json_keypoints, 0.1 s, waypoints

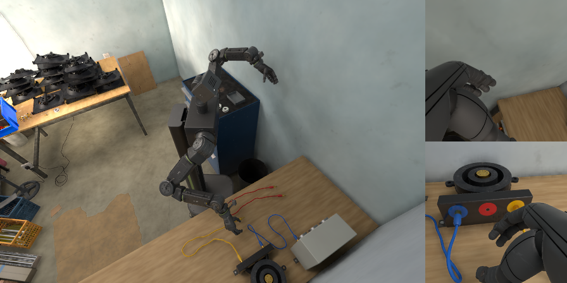R 273 -503 127, 57 15 -80, 10 -99 -12, 35, tips 13 15 105, 20 63 105, 5 63 106, -8 34 55, -18 32 50. L 443 226 560, 20 -82 -54, -83 -43 35, 81, tips 13 10 103, 18 -89 104, 3 -89 105, -11 -90 102, -24 -88 86. Base. Camera 250 -856 1296, -12 63 -77, 99 9 -8
{"right": {"points": [204.1, -521.8, 223.6, 270.2, -476.1, 130.3, 275.7, -530.7, 123.9], "thumb": [12.8, 15.4, 104.5], "index": [20.0, 63.5, 104.9], "middle": [5.2, 63.1, 105.5], "ring": [-8.4, 34.3, 55.3], "little": [-18.0, 32.4, 49.9]}, "left": {"points": [418.9, 324.7, 624.2, 401.2, 204.5, 577.6, 484.5, 248.2, 541.9], "thumb": [12.7, 10.3, 103.3], "index": [17.8, -89.0, 104.3], "middle": [3.3, -89.5, 105.3], "ring": [-10.6, -90.1, 102.1], "little": [-23.6, -87.9, 85.7]}, "base": [0.0, 0.0, 0.000]}

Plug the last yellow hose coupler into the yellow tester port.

{"right": {"points": [206.6, -463.9, 197.7, 246.8, -420.7, 89.6, 265.1, -473.2, 89.7], "thumb": [13.0, 15.5, 104.5], "middle": [6.0, 63.7, 105.5], "ring": [-8.4, 34.3, 55.4], "little": [-17.7, 32.6, 49.2]}, "left": {"points": [419.3, 324.0, 624.0, 401.6, 203.8, 577.5, 484.9, 247.4, 541.8]}}
